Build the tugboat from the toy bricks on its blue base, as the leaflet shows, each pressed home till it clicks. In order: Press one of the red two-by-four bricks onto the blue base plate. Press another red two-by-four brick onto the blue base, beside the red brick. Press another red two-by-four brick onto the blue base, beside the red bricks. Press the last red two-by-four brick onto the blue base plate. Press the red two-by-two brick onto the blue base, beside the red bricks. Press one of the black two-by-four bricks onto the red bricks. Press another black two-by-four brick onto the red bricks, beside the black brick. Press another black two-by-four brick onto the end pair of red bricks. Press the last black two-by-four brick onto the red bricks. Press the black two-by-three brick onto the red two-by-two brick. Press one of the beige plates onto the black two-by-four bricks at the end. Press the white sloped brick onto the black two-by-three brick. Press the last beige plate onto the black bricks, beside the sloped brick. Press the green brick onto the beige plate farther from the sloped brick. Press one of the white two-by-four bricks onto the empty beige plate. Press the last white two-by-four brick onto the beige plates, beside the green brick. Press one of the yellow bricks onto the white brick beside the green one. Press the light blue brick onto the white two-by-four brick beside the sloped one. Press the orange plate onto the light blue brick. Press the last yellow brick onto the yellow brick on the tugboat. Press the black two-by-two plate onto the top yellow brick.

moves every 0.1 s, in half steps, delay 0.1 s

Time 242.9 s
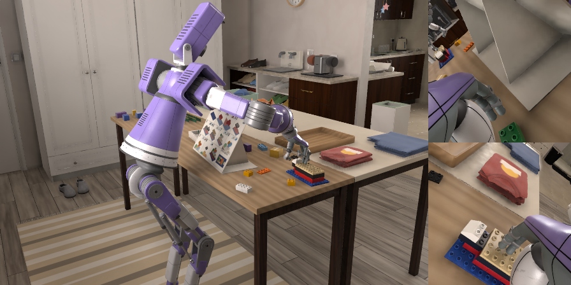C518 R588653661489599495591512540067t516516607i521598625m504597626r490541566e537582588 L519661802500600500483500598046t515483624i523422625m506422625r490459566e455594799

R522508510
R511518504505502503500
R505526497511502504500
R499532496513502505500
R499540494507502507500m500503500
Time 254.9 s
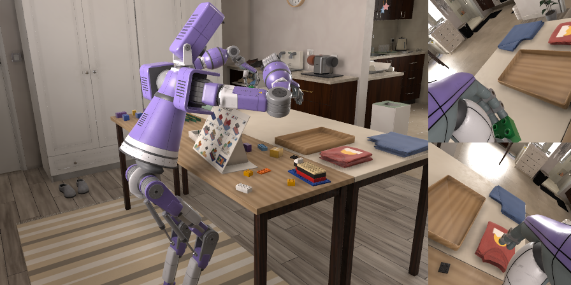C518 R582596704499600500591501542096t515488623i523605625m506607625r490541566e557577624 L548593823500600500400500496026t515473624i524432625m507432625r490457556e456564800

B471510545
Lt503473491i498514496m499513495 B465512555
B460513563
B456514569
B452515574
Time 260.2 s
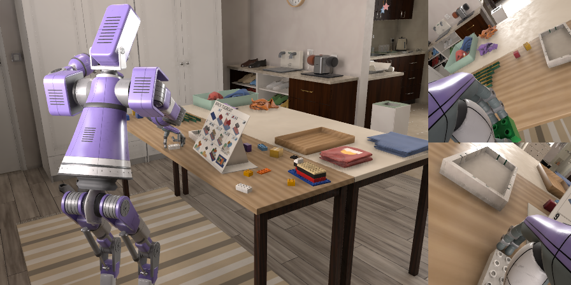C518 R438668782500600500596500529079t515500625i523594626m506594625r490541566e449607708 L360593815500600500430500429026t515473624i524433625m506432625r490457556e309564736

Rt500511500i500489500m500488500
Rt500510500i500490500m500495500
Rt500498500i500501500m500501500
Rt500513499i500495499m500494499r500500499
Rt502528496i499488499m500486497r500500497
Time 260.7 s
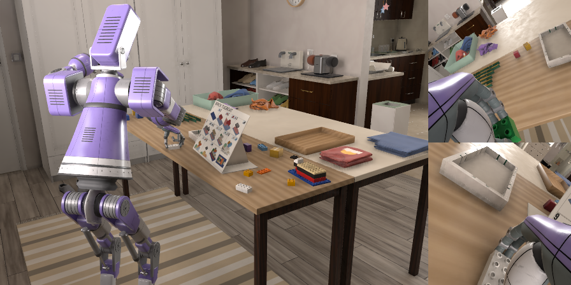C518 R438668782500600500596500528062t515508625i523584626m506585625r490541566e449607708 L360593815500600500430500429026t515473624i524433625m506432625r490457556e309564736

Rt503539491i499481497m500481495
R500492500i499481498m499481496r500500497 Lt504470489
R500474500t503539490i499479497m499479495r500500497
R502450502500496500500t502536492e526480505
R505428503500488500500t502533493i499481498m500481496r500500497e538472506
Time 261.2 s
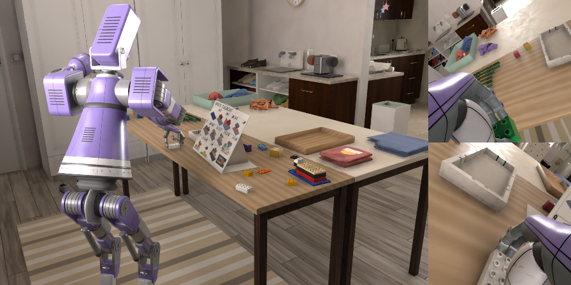C518 R438664782500600500596500529057t516511624i524583625m506583625r490541561e451605709 L360593815500600500430500429026t515473624i524433625m506432625r490457556e309564737

R511410506500478500500t502529494i499484498m500484497e552464504
R520398508498468500500t501525496i499487499m499487498r500501497
R529392512498460500500t501522497i499489499m499488498r500501497
R536390517500458500500t501520497i499490499m499489498
R541388520500458500500t501519498r500501498
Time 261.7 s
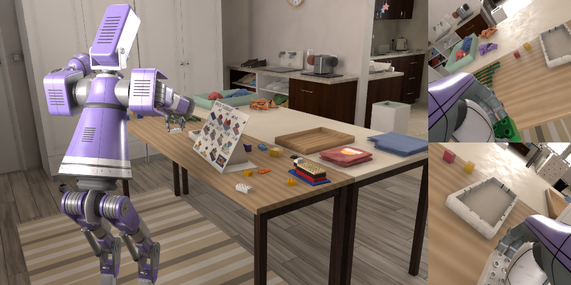C518 R443639784500600500585500553058t515510624i524583625m506583625r490542557e467594708 L360593815500600500430500429026t515473624i524433625m506432625r490457556e309564737

R543388522498458500500t501520498e553438491
R543392520498458500500t502525497i499488499m500487498r500501499e547438490
R543392520500458500500t502529496i499487499m500486498e541442490
R541396520500460502500t502531495i499486499m500485497e532446489
R537408519500464502500t502530495
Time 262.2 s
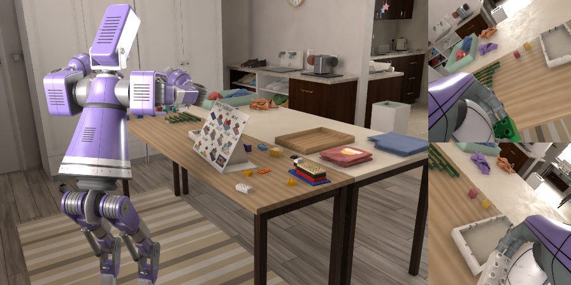C518 R454610789500600500558500581058t516510624i524583625m506582626r490543555e478578706 L360593815500600500430500429026t515473624i524433625m506432625r490457556e309564737

R532422516500472500500t502529495
R525440511500484500500
R514462507500494500500
R505484503502498500500
Rt502528496m499486497
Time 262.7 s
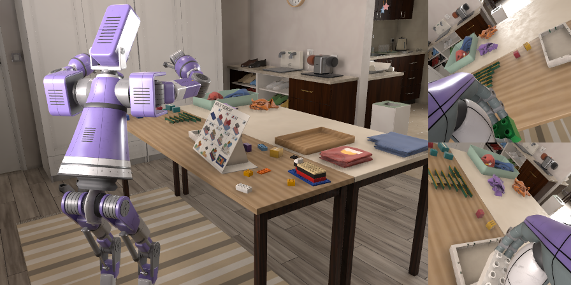C518 R461593792500600499543501590058t516510624i524583626m507582625r490543555e480571705 L360593815500600500430500429026t515473624i524433625m506432625r490457556e309564737

R502500500
hold
Rt502527496i499487499 B500499498
B500497493
B500494485
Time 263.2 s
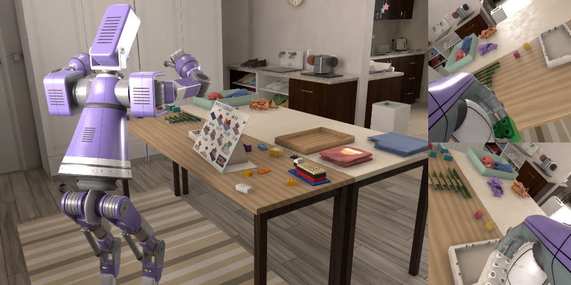C518 R462593792500600500544500590058t516510624i524583626m506582625r490543555e481571704 L362593815500600500429500429026t515473624i524433625m506432625r490457556e310564737

B500490477
B500486469
B499482461
B499479454
B498477447
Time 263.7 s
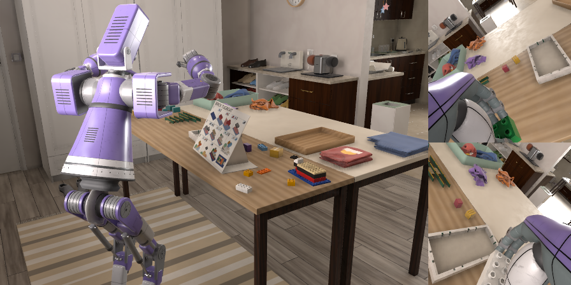C518 R488593779500600500555500584058t516510624i524583626m506582625r490543555e495572690 L391593815500600500421500438026t515473624i524433625m506432625r490457556e330564743

B498474440
B498471434
B498469430
B497467426
B497466422
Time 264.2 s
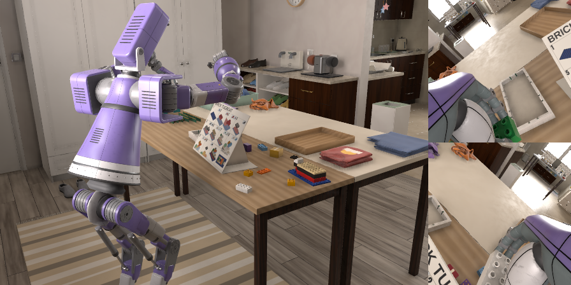C518 R533594744500600500573500568058t516510624i523583626m506582625r490543555e518572656 L447593802500600500409500459026t515473624i524433625m506432625r490457556e370564747

B497465419
B497464418
B497463415
B496462413
B496462414
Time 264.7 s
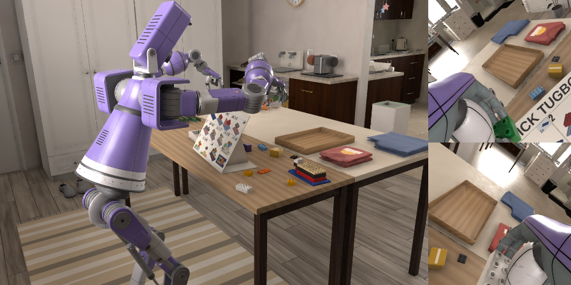C518 R575594686500600500590500543058t516510624i523583626m506582625r490543555e535572606 L511593768500600500401500489026t515473624i524433625m506432625r490457556e422564739

Rt500527496m500486497 B497462415
B497463416
B497465420
R498500500 B497467424
R496498501498500500500 B497468427
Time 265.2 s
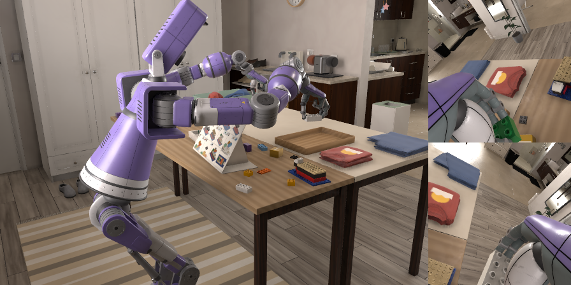C518 R598594618500600500599500513058t515510624i524582626m506582625r490543555e535572555 L562593715500600500402500519026t516473624i524433625m506432625r490457556e467564715

B498470431
B498471434
B498475442
B498477448
B499480455
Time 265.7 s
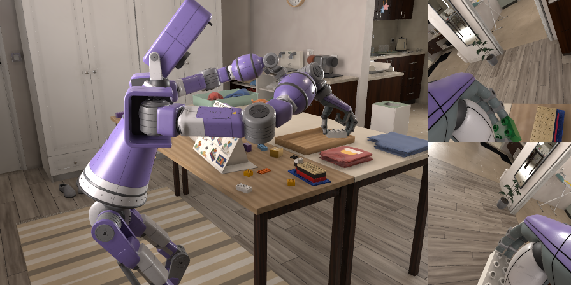C518 R600593565500600500600500491058t515510624i524582626m506582625r490543555e525571518 L587593668500600500409500541026t516473624i524433625m506432625r490457556e496564689

Rt502527496 B500483462
B500486468
B500490476
B500494485
hold
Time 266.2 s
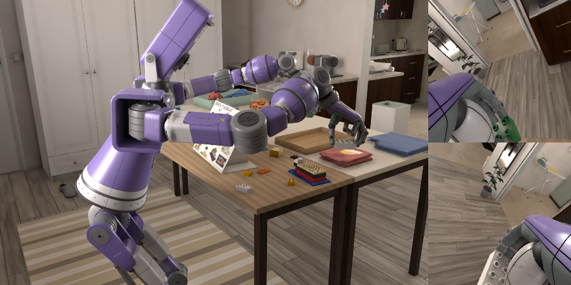C518 R598593540500600500598500480058t515510624i524582626m506582625r490543555e518571501 L596593644500600500414500551026t516473624i524433625m506432625r490457556e507564675

hold
hold
hold
hold
L504520501500494500500
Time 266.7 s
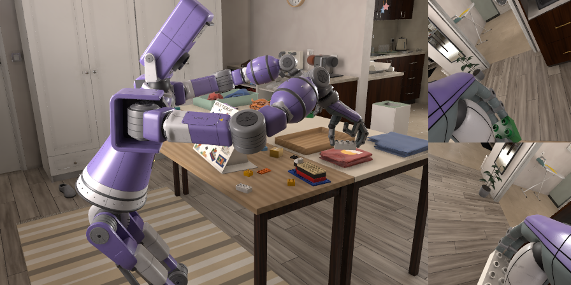C518 R598593541500600500598500480058t515510624i524582626m506582625r490543555e518571501 L596593644500600500414500551026t516473624i524433625m506432625r490457556e507564675

L511546504500484500500
L517576505500468500500
L524592505500456500500
Rt503527496 L526608507500446500500
L526612507500442498500
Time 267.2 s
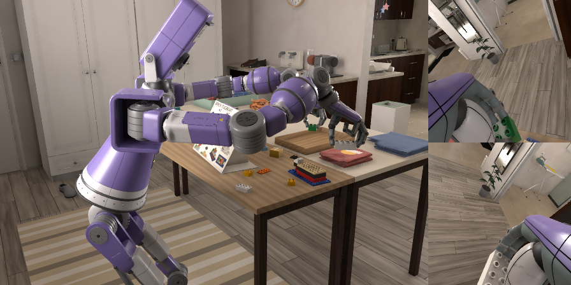C518 R598593541500600500598500480058t515510624i524582626m506582625r490543555e518571501 L601613645499600500402499521026t516473624i524433625m506432625r490457556e507572675

L526616505500440498500e516536476
L526616505502440498500e525536462
L526614505502440498500e528542449
L524608505500446498500e527546443
L515586505500462500500
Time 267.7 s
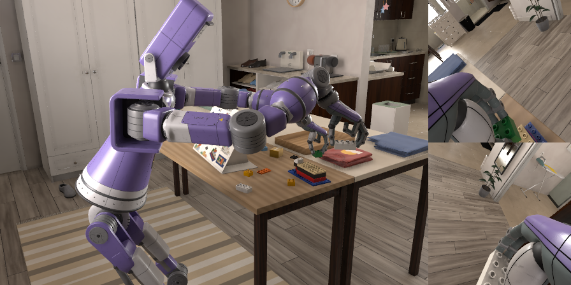C518 R598593541500600500598500480058t516509624i524583626m506582625r490543555e518571501 L607642647500600499405500469026t516473624i524433625m506432625r490457556e513582664

L507566503502480500500
L502532502
L500514500
hold
hold
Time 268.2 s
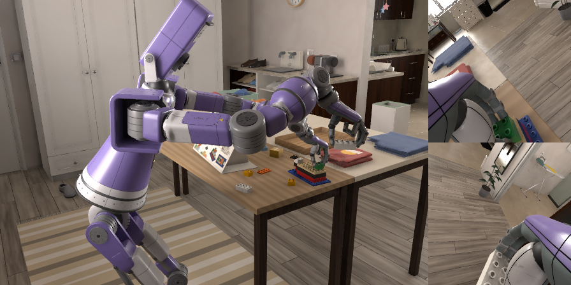C518 R598593541500600500598500480058t516509624i524583626m506582625r490543555e518571501 L608652647501600500408501461026t516473624i524433625m506432625r490457556e514587659

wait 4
L500504500500498500500
L498510500
Rt500527496 L498512498500498500500
L500508500
L500508500
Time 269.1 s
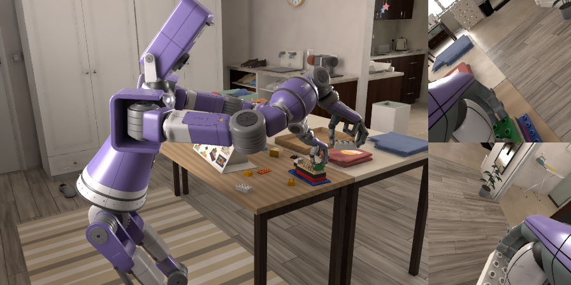C518 R598593541500600500598500480058t516509624i524583626m506582625r490543555e518571501 L608653647501600500408501460026t516473624i524433625m506432625r490457556e514588659

L500508500
L500512500
L500518500
L500520500498500502500
L500520500
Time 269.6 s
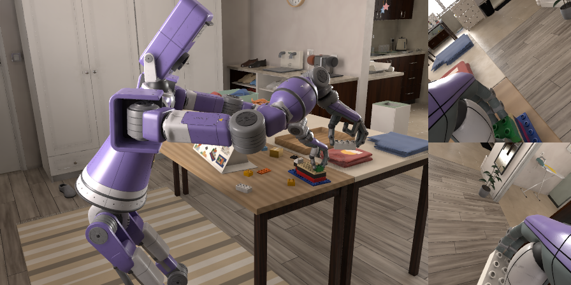C518 R597593540500600500598500480058t515510624i524582626m506582625r490543555e518571501 L608655647501600500408501460025t516473624i524433625m506433625r490457556e514589658

hold
hold
L500512500502500500500t503469488i498515495m499514494
L498508500
L498506500
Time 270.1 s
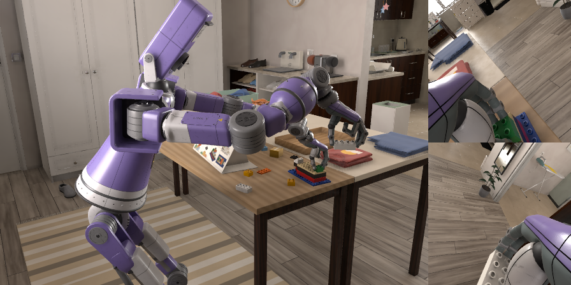C518 R597593540500600500598500480058t515510624i524582626m506582625r490543555e518571501 L608655647501600500408501460025t515473624i524433625m506433624r490457556e514589658

L500506500
Lt503468487i497516495m500515494
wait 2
L500504500t502483495i500509498m500508497
Lt501500500i501500500m499500500
L500502500t500501500i500499500m500499500
L500498500t500501500i500498500m500499500
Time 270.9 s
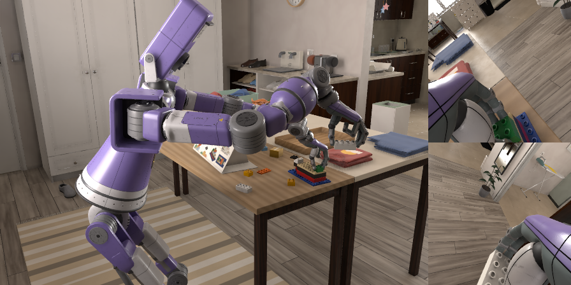C518 R598593541500600500598500480058t515510624i524582626m506582625r490543555e518571501 L608655647501600500408501460028t515475624i524432625m506432625r490457556e514589658

L498482500t500501500i500498500m500498500
Rt502527496 L500462500t500502500i500498500m500498500
L500430500t500508500i500493500m500493500r500501504
L500408500t500507500i500495500m500495500r500502506e499452523
L500388500r500503507e500442520
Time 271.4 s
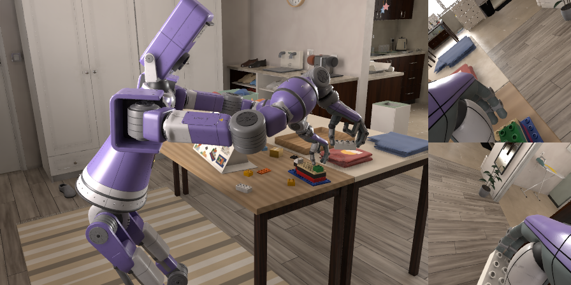C518 R598593541500600500598500480058t515510624i524582626m506582625r490543555e518571501 L608644647501600500408501460039t515480624i524426625m506426625r490458558e514582662

L500378500t500501500r500501505e501442514
L500372500r500500504e502442508
L500372500e504442501
L500382500500500502500e505446493
L500392498r500500501e506450489
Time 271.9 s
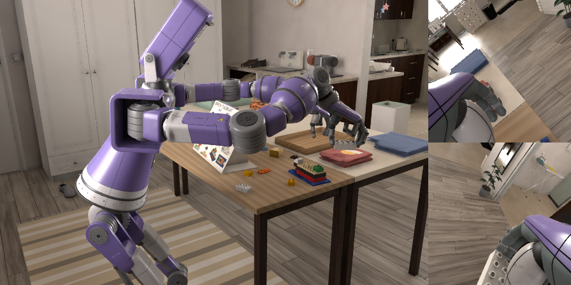C518 R598593541500600500598500480058t516510624i524582626m506582625r490543555e518571501 L608612647501600500408501460043t515483624i524425625m506425625r490460565e514567664

L500416498
L500442500
L500466502
L500490500
hold
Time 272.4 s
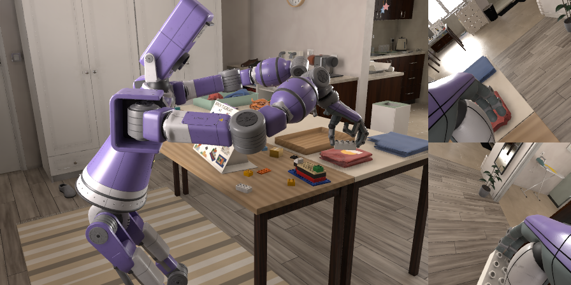C518 R598593541500600500598500480058t516510624i524582626m506582625r490543555e518571501 L608595647500600500408500460043t515483624i524425625m506425625r490460566e515561662

L502500500
hold
L500500500
B500501501
B501504508
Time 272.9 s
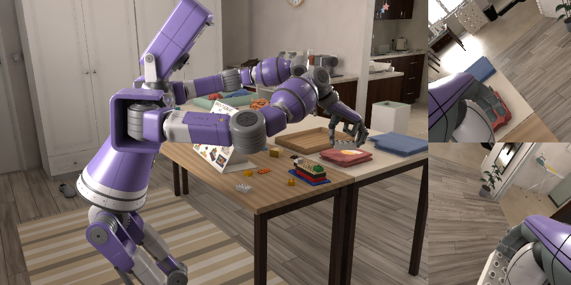C518 R598593541500600500598500480058t516510624i524582626m506582625r490543555e518571501 L608595647500600500408501460043t515483624i524425625m506425625r490460566e515561662

B502509520
B504516534
B505522548
B506528560
B506531567
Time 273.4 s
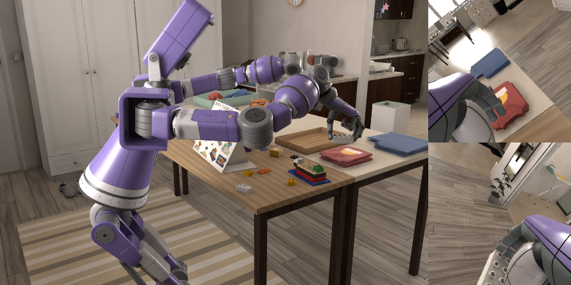C518 R603593567500600500600500491058t516510624i524582626m506582625r490543555e530571523 L600595674500600501414501449043t515483624i524425625m506425625r490460566e504561682

B506535574
B506535574
B506534573
B506533571
B506530566
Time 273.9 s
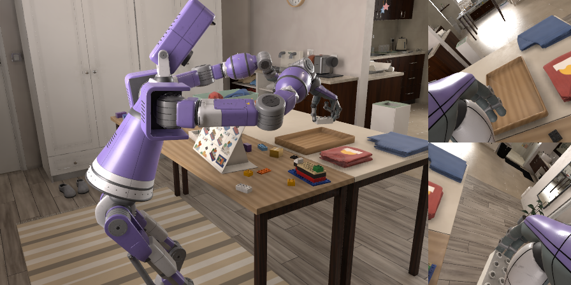C518 R601593632500600499598500518058t516510624i524582626m506582625r490543555e543571570 L571595734500600500430500428043t515483624i524425625m506425625r490460566e476561716

B505525555
B504519542
B503513529
B502506514
hold
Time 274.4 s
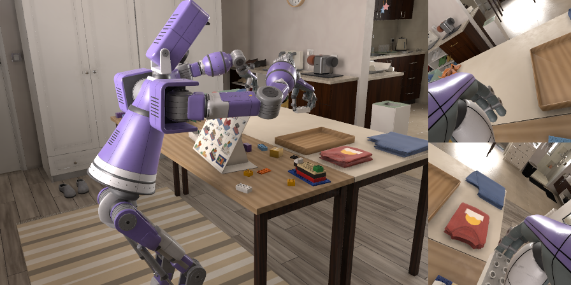C518 R592593670500600499594500534058t516510624i524582626m506582625r490543555e545571595 L545595766500600500443500418043t515483624i524425625m506425625r490460566e458561730

hold
hold
hold
L498500502498500500500
hold
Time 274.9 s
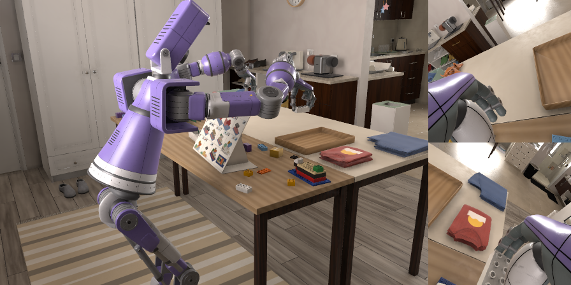C518 R592593670500600500594500534058t516510624i524582626m506582625r490543555e545571595 L545595766500600500443500418043t515483624i524425625m506425625r490460566e458561730

hold
R504520497
R505542497
R511572494500498500500
R515590493
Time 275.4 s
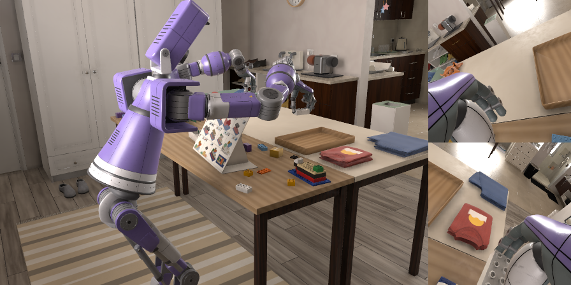C518 R593599669500600500594500534058t516510624i524582626m506582625r490543555e545576593 L545595766500600500443500418043t515483624i524425625m506425625r490460566e458561730

R518610490500496500500
R518620490
R518628488502496500500e490554482
R518626488502496500500e489548486
R518614490502496500500
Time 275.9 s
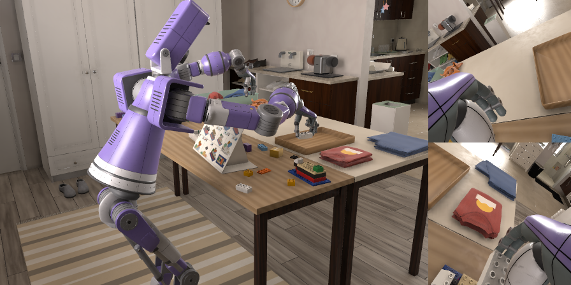C518 R598629667500600500593500537058t516510624i524582626m506582625r490543555e543590589 L545595766500600500443500418043t515483624i524425625m506425625r490460566e458560730

R513606491500496500500
R507582496
R504560499
R502532500
hold
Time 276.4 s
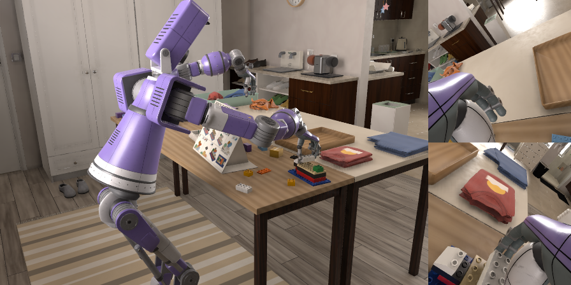C518 R600652666500600500592501539058t516510624i524582626m506582625r490543555e540598591 L545595766500600500443500418043t515483624i524425625m506425625r490460566e458561730

hold
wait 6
R498498500
hold
hold
hold
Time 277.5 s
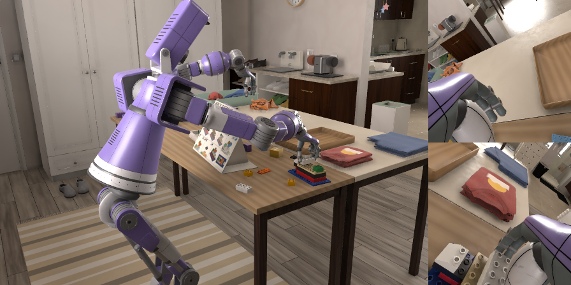C518 R600652665500600500592500539058t516510624i524582626m506582625r490543555e540598590 L545595766500600500443500418043t515483624i524425625m506425625r490460566e458561730

R500504502500498498500
R500508502
R498510502498498498500
R500508500
R500508500
R500508500500500502500
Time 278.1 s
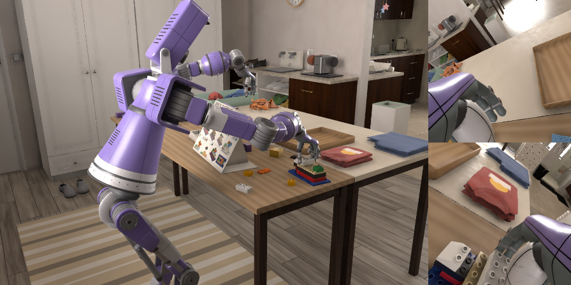C518 R600654666501600499591499540058t516510624i524582626m506582625r490543555e539599591 L545595766500600500443500418043t515483624i524425625m506425625r490460566e458561730

R500510502498500509500
R502512502495500513500
R502514502494500511500
R500516500
R498518498501500496500
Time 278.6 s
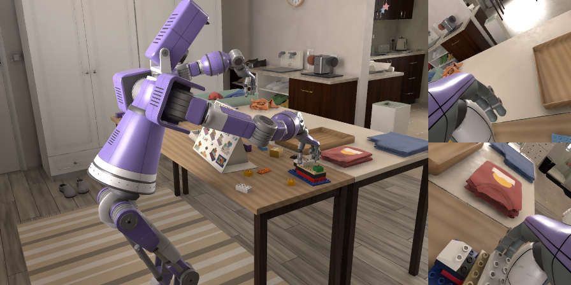C518 R600655666494600496591506540058t515509624i523582626m506582625r490543555e539597595 L545595766500600500443500418043t515483624i524425625m506425625r490460566e458561730

R495518497505500487500
R495512497504500489500
R498508498
R500506498t503529495i499487498m500486496
hold
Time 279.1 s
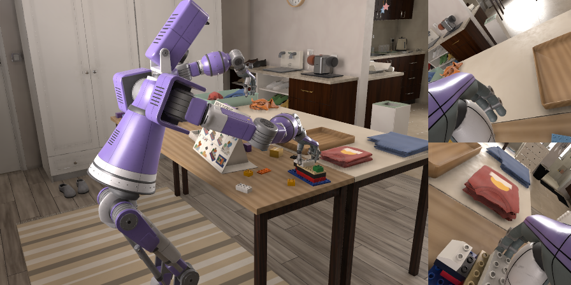C518 R600655666501600499591500541058t515509624i523582626m506582625r490543555e539599592 L545595766500600500443500418043t515483624i524425625m506425625r490460566e458561730

hold
R500504500t502522498i499490499m500489498
R500502500t500507500i500496500m500496500
R500500500t500499500i500500501m500500501
R500494500t500499500i500501500m500501500
R500478498t500498500i500502500m500502500e508488490
R498464498t500498500i500502500e510480488
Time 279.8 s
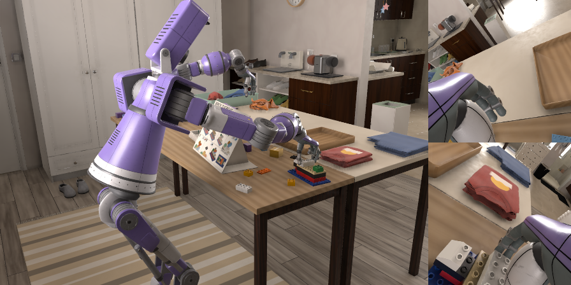C518 R600653666501600499591500541063t516507624i524584626m507584625r490543555e540599591 L545595766500600500443500418043t515483624i524425625m506425625r490460566e458561730

R487464495499500504500t500495500i500505500m500505500r500499502
R473476489498502511500t500494500i500507500m500507500r500499505
R460492482495502515500t499496500r500498507
R457498480495502515500r500498506
R468504484497500513500r500499505
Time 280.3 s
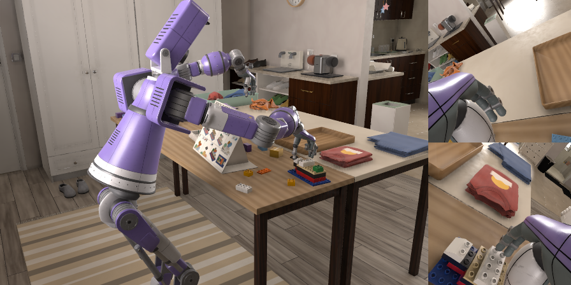C518 R592648662492600496592508539076t515501624i524592626m507591625r490540562e541596586 L545595766500600500443500418043t515483624i524425625m506425625r490460566e458561730

R482510491500500508500
R493516495503500505500t500501500r500500502
R500522498509502506500
R502528498511502506500r500500501
R499536496509502506500m500502500
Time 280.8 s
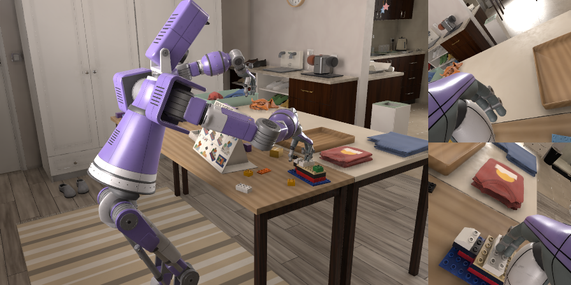C518 R590650661488599502591510539073t515501624i523589626m506589624r490540566e540599583 L545594766500600500443500418043t515483624i524425625m506425625r490460566e458561730

R498536498492500502500i501503499m500503501
R495532503475498497500i501505499m500505502
R496522503480498500500
R496510499493498506500i501507500m500507502
R497504495i501507500
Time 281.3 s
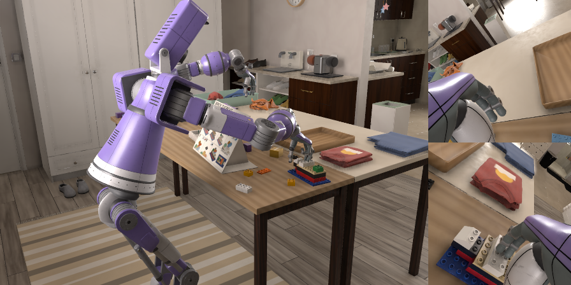C518 R590651661492600496592509539073t515502624i523590625m506590625r490540566e540599585 L545595766500600500443500418043t515483624i524425625m506425625r490460566e458561730

R495496497i501507500m500507502
R496490499m500506501
R500484500
Ri501500500m500500499
R500494500i500497500m500496499
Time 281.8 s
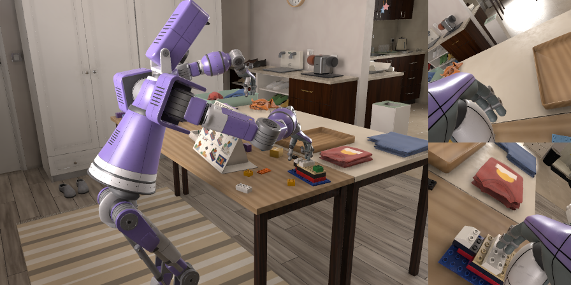C518 R589648661489599495591512539080t515502624i524596625m506596626r490540566e541597584 L545595766500600500443500418043t515483624i524425625m506425625r490460566e458561730

Ri500496500
hold
R498500500t500498500i499500500m500501500
R486492493500496502500i500501500m500501500
R471484486500490502500i500501500e505492466
